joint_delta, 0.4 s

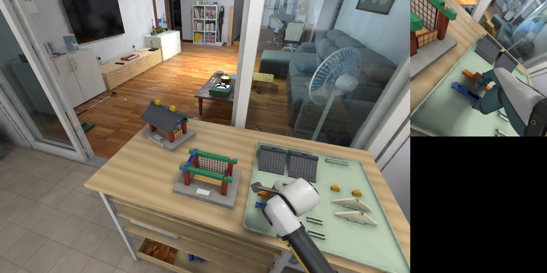R joints -5 29 124 4 -87 45, 398 -376 40, 0 0 -100, 84 -54 1, 28, tips 15 25 125, 24 69 125, 6 68 126, -10 40 66, -21 39 59. Torso joints 354. Base. Camera 91 -28 630, 77 -22 -60, -27 -96 1

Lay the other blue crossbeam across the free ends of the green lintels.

R492481474483533492488t500506500i500494500m500494500r500500500l500500500 B500500500
